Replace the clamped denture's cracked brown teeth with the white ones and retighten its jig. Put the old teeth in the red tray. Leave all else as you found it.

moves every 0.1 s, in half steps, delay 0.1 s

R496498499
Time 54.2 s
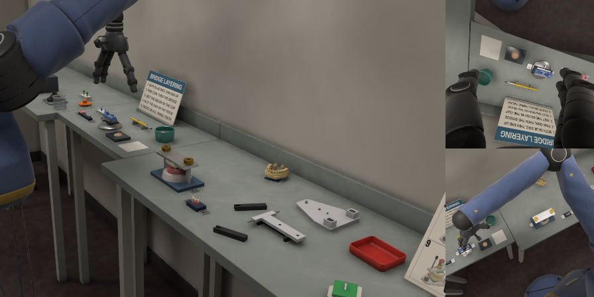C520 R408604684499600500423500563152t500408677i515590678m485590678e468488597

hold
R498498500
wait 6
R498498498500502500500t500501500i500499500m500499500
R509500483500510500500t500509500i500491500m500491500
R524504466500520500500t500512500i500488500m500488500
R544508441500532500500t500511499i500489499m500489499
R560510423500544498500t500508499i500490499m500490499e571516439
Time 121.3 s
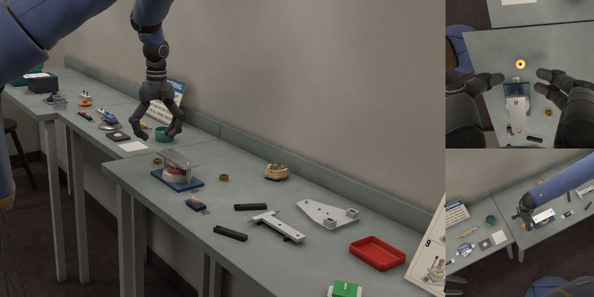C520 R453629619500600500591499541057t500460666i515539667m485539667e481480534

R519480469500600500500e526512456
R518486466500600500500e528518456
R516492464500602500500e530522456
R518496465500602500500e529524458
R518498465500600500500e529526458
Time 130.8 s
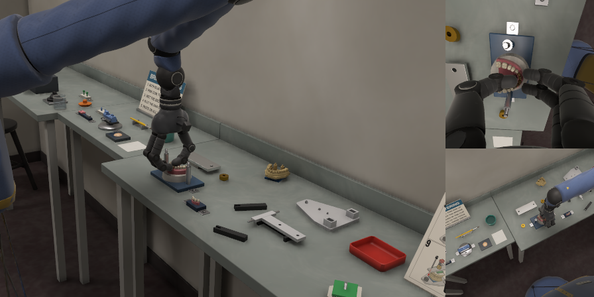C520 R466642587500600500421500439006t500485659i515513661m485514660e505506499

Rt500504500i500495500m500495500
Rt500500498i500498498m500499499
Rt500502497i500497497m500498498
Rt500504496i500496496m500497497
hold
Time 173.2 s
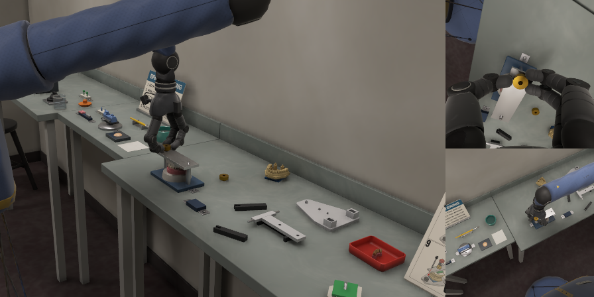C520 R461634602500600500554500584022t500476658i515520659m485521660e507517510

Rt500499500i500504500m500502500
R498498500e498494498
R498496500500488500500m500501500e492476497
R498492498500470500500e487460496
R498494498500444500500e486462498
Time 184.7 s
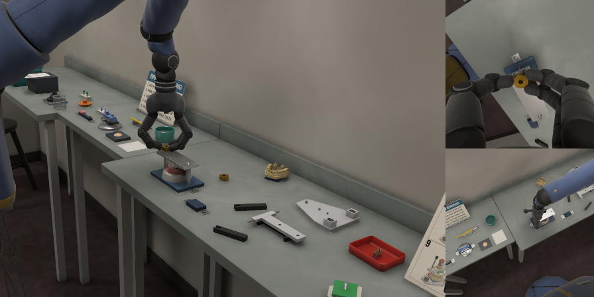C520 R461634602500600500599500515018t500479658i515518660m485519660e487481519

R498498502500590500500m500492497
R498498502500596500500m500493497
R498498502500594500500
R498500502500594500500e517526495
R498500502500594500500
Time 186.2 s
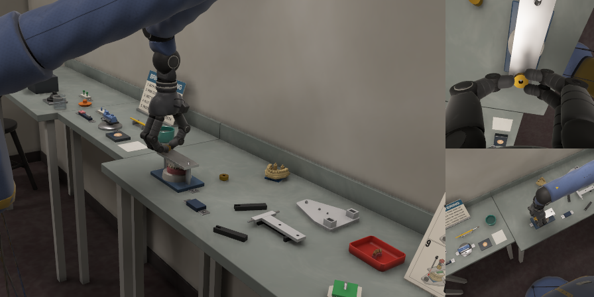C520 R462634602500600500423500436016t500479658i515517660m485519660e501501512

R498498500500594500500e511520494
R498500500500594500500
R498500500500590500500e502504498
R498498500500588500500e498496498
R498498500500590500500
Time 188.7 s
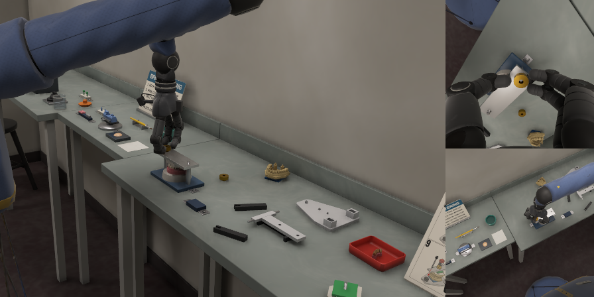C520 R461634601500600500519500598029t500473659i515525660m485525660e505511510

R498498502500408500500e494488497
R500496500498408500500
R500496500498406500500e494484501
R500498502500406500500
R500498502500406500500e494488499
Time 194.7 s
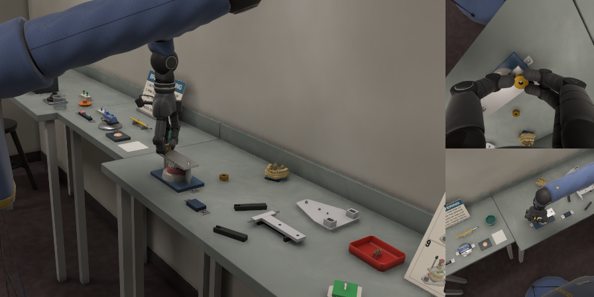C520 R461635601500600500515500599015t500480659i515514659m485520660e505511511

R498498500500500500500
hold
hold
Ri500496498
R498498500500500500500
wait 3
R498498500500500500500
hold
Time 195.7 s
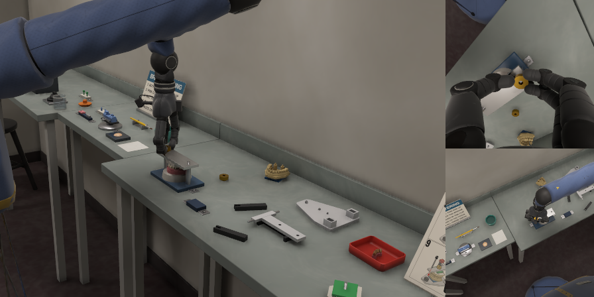C520 R461635601501600500514500599015t500480659i515515659m485520660e505511511

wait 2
Rt500507496i500497499m500489495
Rt500503498i500499499m500496498
Rt500499500i500501500m500501500
Rt500498500i500502500m500502500
Rt500497500i500503500m500502500
Rt500496500i500505500m500503500
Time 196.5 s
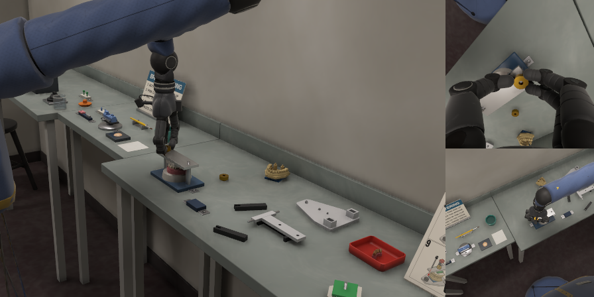C520 R461635601501600500514500599018t500478659i515515659m485522661e505511511

Rt500491500i500514500m500509499
R498498502t500493500i500515500
Ri500511501m500505500
Rt500499500i500503500m500501500
R496496499i500499500
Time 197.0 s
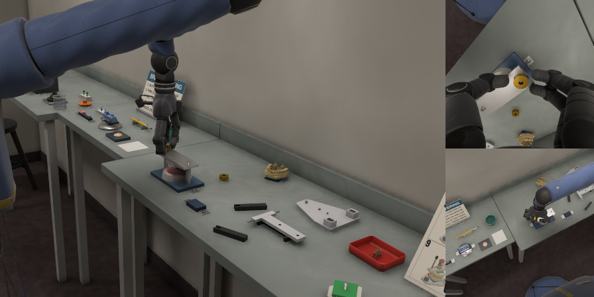C520 R461635601500600500514500599039t500469659i515531660m485530660e505511511

R498488500500502500500i500498500m500499500
R502478500
R511468498500492500500
R523464496500478500500t500498500i500502500m500502500
R541474495500456500500
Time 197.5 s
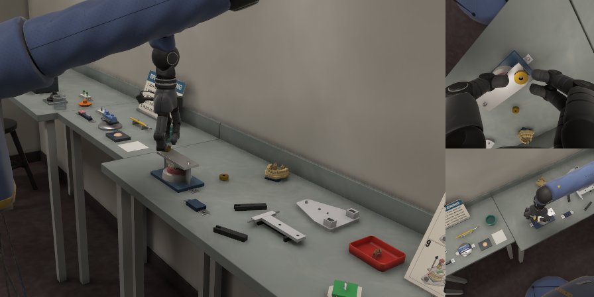C520 R462631601500600500512500599038t500469659i515529660m485529660e505509509

R554488491500434500500t500498500e500488465
R561496490498424500500e499488469
R560496492498424500500e500492474
R558496492500424500500e500494474
R558496492500422498500e500494476
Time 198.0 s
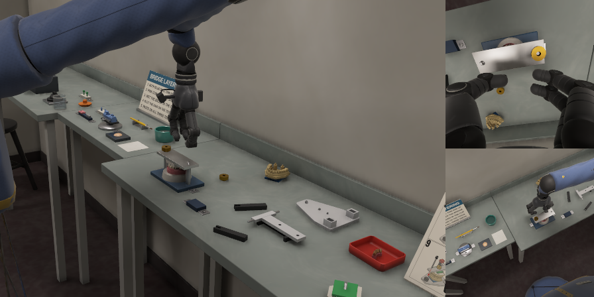C520 R477627599499600500454500589042t500467659i515531660m485531660e504505500

R558496492500422498500e497492479
R560498492500422498500e490480486
R559502490500422498500e489476490
R557504489498422498500e495486493
R554518493498420498500e500500498
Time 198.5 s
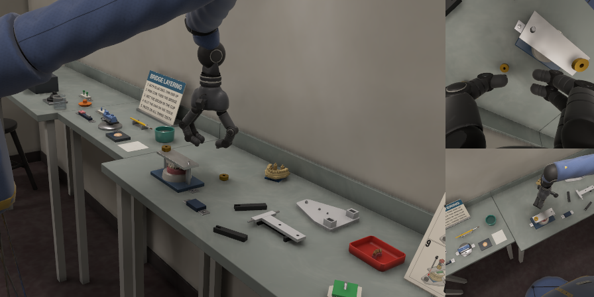C520 R494628596499600500406499534042t500467659i515531660m485532660e502500495

R548536494500416498500e503510505
R531548495500420500500e513528504
R513554496500428498500e526558500
R502546498500450498500e527564496
R498528500500478498500
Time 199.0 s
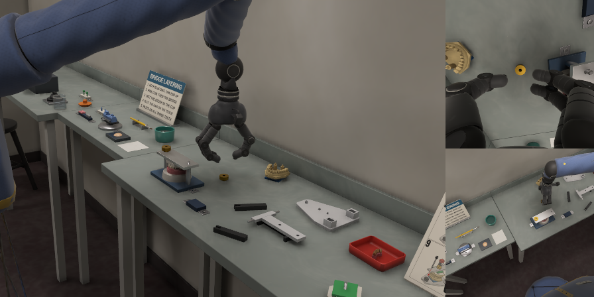C520 R505639594499600500408499460042t500467659i515531660m485532660e505506495

R496510501
hold
R496496499500500500500
hold
hold
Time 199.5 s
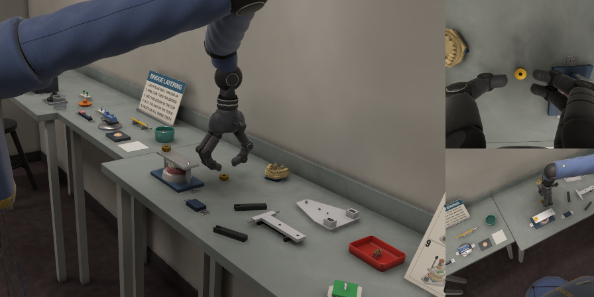C520 R505643594500600500413500451042t500467659i515531660m485532660e506510495

R498498502
hold
hold
R498500500t500502500m500499500
R498514502t500503500i500499500
R497530504t500504499i500498499m500497499
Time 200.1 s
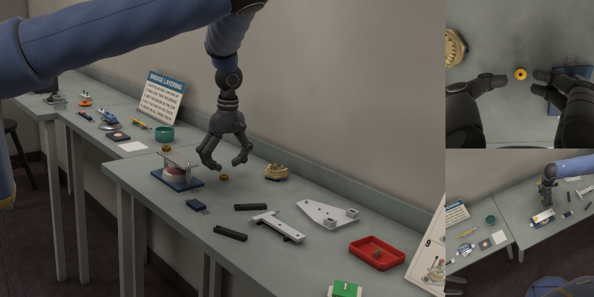C520 R505643594500600500413500451041t500468659i515531660m485531660e507511495

R497538504t500501500i500499500m500499500
R498534502t500502499i500498499m500498499
R498524502t500506501i500493501m500493501
R496514501t500510501i500489501m500489501
R496506501t500510501i500489501m500489501
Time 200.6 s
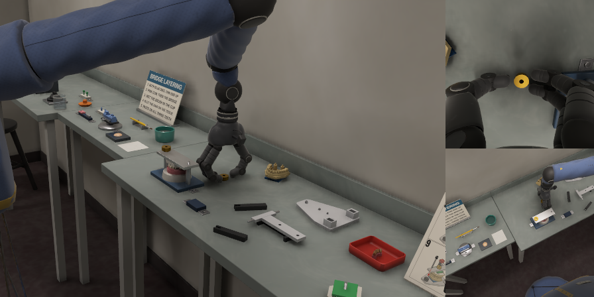C520 R505653595500600500413500451030t500474659i515527660m485526660e508516498

Rt500499499i500500499m500499499
Rt500499498i500500499m500500499
Rt500502497i500499498m500499498
Rt500505498i500496499m500496499
Ri500495499m500495499
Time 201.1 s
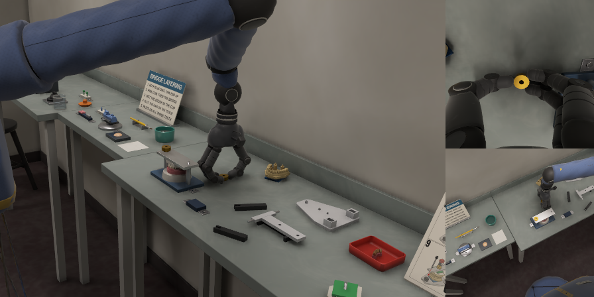C520 R505653595500600500413500451020t500478657i515521659m485521659e509517498

Rt500504499
Rt500504499i500496499m500496499
Ri500496499
R498494500t500505499m500496499
R498484500500496500500t500505498i500495498
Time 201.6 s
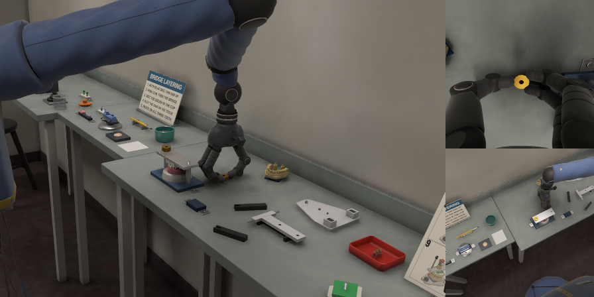C520 R505653595500600500413500451018t500479658i515520660m485519659e509517498

R498472502500488500500m500495498e494482499
R498454502500458500500e486462500
R496440501498426500500e482450499
R496432499498412500500e478444496
R494432497498408500500e477444494
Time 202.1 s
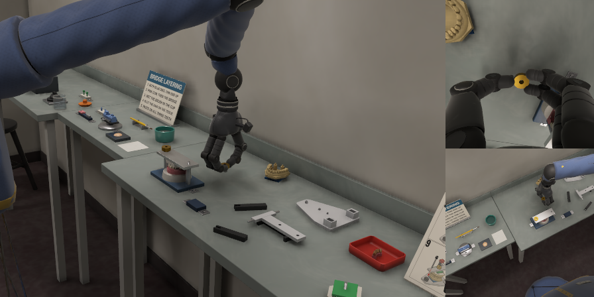C520 R505642595500600500439500421017t500480658i515520660m485519660e506509497

R487436494500408500500e475444490
R478440488500408500500e479454482
R465454480498408500500e495486471
R452468472498408500500
R447482467498408502500e501502468
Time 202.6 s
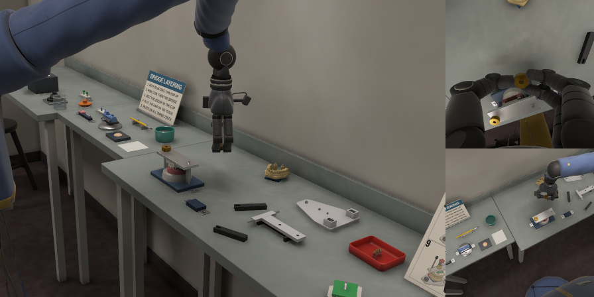C520 R499628591501600500523500403017t500480658i515520660m485519660e500496493

R444492468498408502500e509516469
R444498468498408502500e504506474
R442498468500410500500e493488479
R444498468500416500500e491484480
R454496472498428502500e494488485
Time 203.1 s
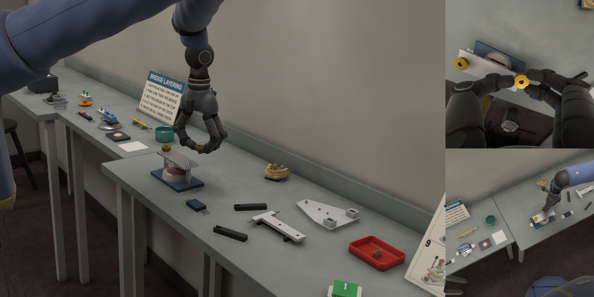C520 R484627582501600500589500455017t500480658i515520660m485519660e499494485

R468496483498454502500
R481498491500482502500
R492498497500496500500
hold
hold
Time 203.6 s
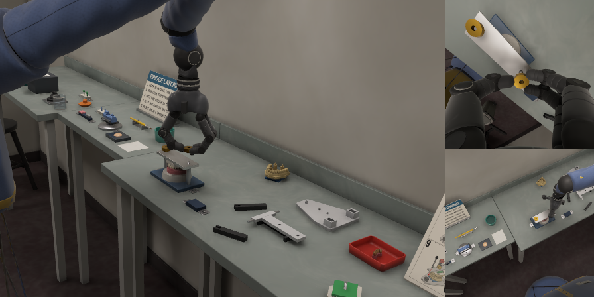C520 R479627578500600500599500483017t500480658i515520660m485519660e498492483

hold
hold
R496500499
R496504499
R498506502
R498506502
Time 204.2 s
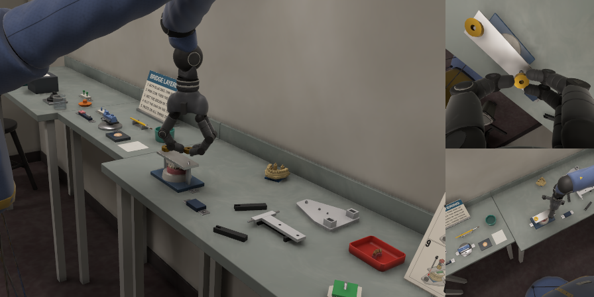C520 R479627578500600500599500483017t500480658i515520660m485519660e498492483

R496506501
R496508499
R498508500
R498508500
R498506502
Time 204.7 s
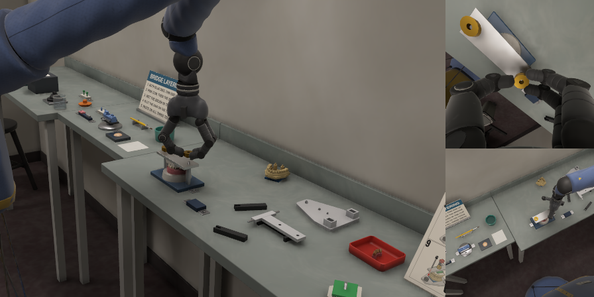C520 R479630578500600500599500483017t500480658i515520660m485519660e499494484

R498506502
R496506499
R496508499
R498506502
R498506502
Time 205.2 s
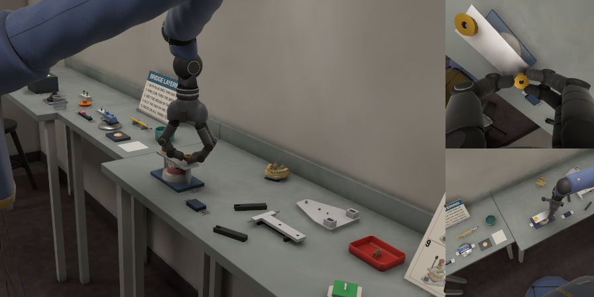C520 R479633578500600500599500483017t500480658i515520660m485519660e500496485

R498504500
R498504500
R496502501
R496500501
R496500501
hold
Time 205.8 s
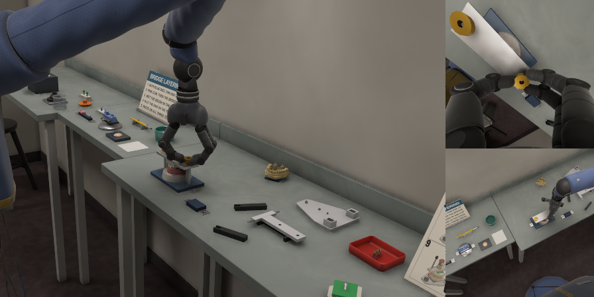C520 R479634578500600500599500483017t500480657i515519659m485519659e501497485

hold
R498498502
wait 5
R496498501500540500500
R497498504500578500500
R497498504500592500500e509518495
R497498504500594500500
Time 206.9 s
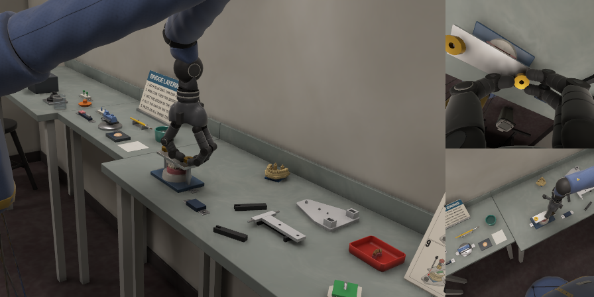C520 R479634579500600500585500447017t500480657i515519659m485519659e502499485

R498498502500592500500e509518493
R498498502500592500500
R498498502500592498500e509518493
R500498502502594498500e505514493
R498498500502594500500
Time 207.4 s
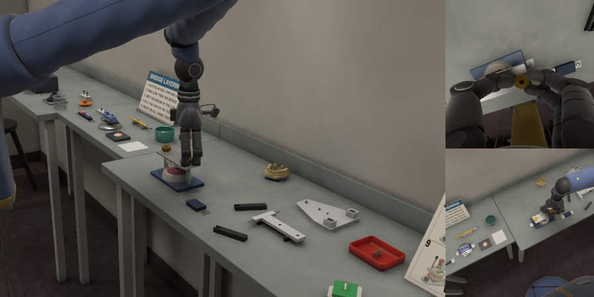C520 R479634579500600500512500401017t500480658i515519659m485518659e504503484

R498498500500596500500
R498498500500594500500e507516497
R498498500500592500500
R498498500500592500500e507518493
R498498498500592500500
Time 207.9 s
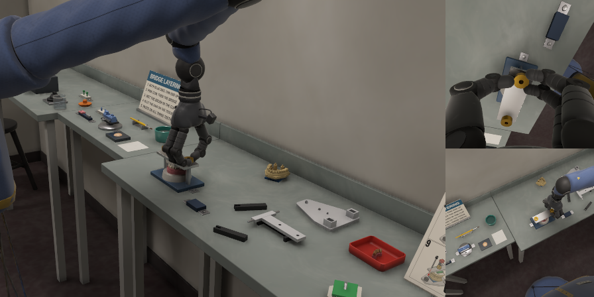C520 R480634579500600500430500429017t500479658i515519659m485518659e505506482

R496498497500592498500e505514493
R496498497500592498500
R496496499500592500500e505514493
R496498497500592500500
R494498497500592500500e505514493
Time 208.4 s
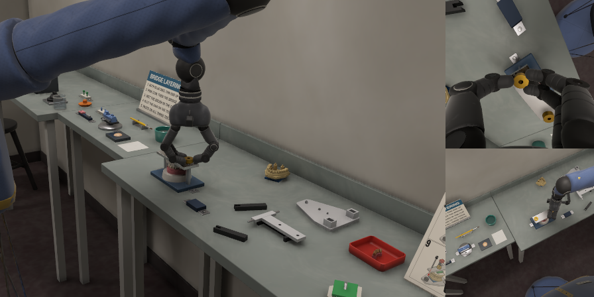C520 R480634578500600500400500510017t500479658i515519659m485518659e506510481

R494498499500592500500
R494498499500592500500
R494496499502592498500t500507497i500497499m500497499e506516491
R494498499500592498500
R494498499500590500500e505514495
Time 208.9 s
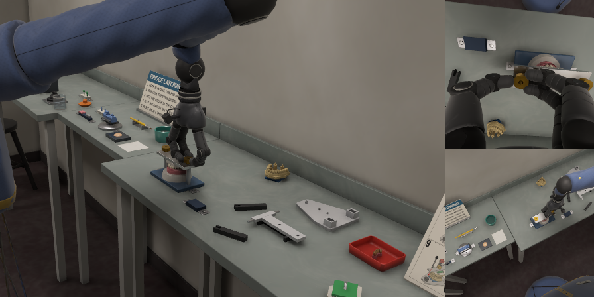C520 R480634578500600500445500584017t500479658i515518659m485518660e508513480

R492498501500592500500
R492498501500592500500e505512497
R494498501500592500500e503508496
R494498501500592498500t500503499i500498500m500498499
R493498503500592498500t500499500i500499500m500499500
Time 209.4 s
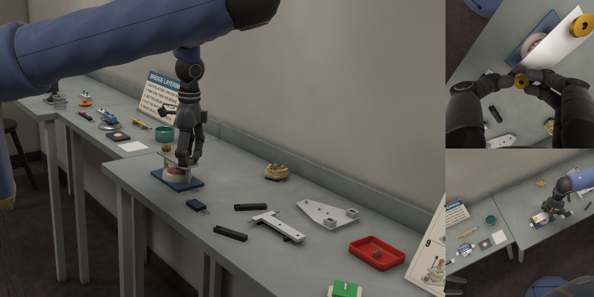C520 R479635577500600500530500595017t500479658i515519659m485519660e508515479

R493498503500580500500t500498500i500501500m500501500e505512497
R494498501500544500500t500497500i500503500m500502500
Rt500496500i500505500m500503500
R496498499500502500500t500496500i500505500m500504500
Ri500504500m500504500
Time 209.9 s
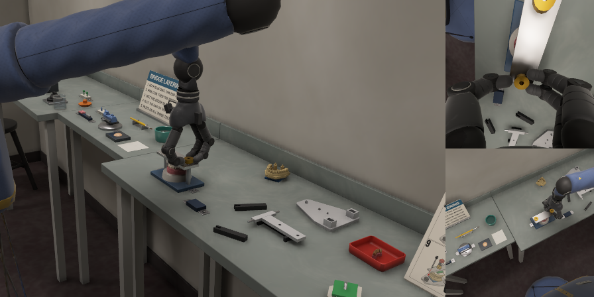C520 R479634578500600500569500572025t500475658i515522660m485522660e509517480

Rm500504499
R498496502500494498500m500502499
R500494502500480498500m500501500e492476499
R500492500500462500500m500499500e486460500
R500492500500436500500e488468498
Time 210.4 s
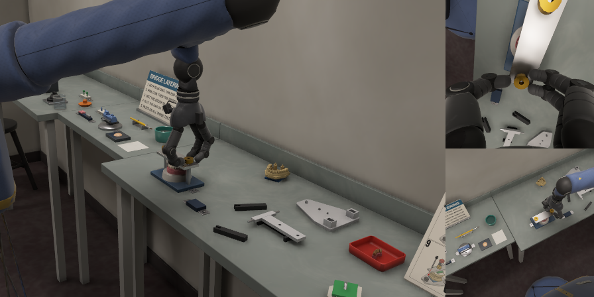C520 R479634578500600500561500579030t500473658i515525660m485526660e508515480

R500496500500416500500m500499500e494488497
R500498500500410500500
R500498500500408500500e496492497
R500496500498408500500
R498496500498408500500
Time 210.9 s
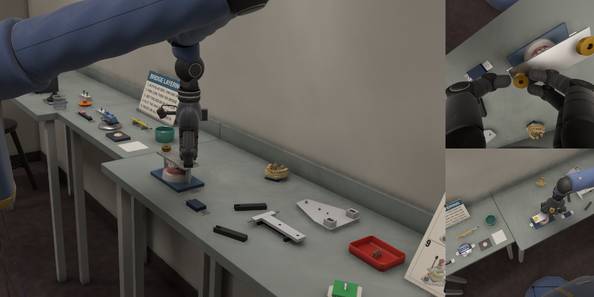C520 R480634577500600500485500599030t500473658i515525660m485525660e506509480

R498498502500410500500e499496496
R500498500500410500500
R500496502500410500500
R500498502498410500500
R500498502498410498500
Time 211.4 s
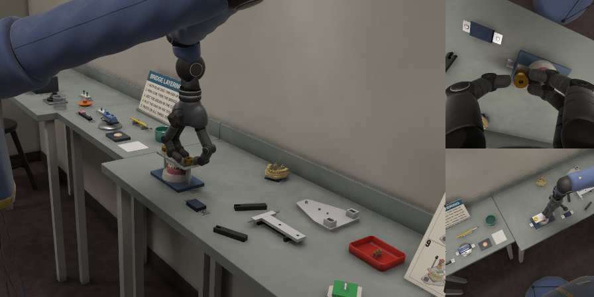C520 R480634578500600500415500553030t500473658i515525660m485525660e505507481

R497498504500408500500
R495496503500408500500
R498496502500408500500e496492501
R498498502500410500500
R497496504500408500500
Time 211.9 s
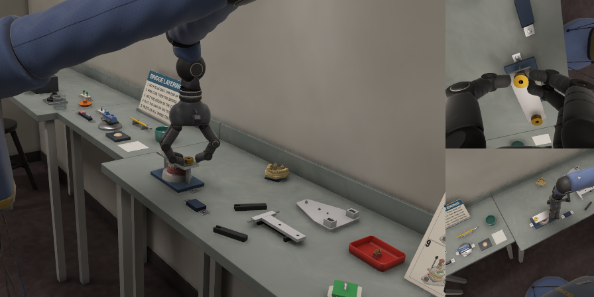C520 R480634578500600500405500468030t500473658i515525660m485525660e505505482

R495498503500406498500e495488505
R496498501500404498500
R496496501498404500500e495488503
R496496501498404500500
R496498501500404500500e493488505
